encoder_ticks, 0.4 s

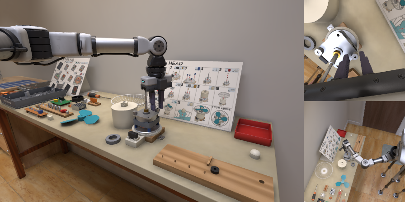R joints -41 92 93 83 88 87 -107, 829 -6 916, 1 0 -100, 91 -41 0, 26. Torso joints 662. Base. Camera 314 -320 1140, 79 52 -32, 54 -84 -3
1586,3094,3104,2988,3049,3041,825,26,662,0,0,2048

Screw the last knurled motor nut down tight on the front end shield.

1585,3110,3106,2987,3031,3040,272,26,654,0,0,2048
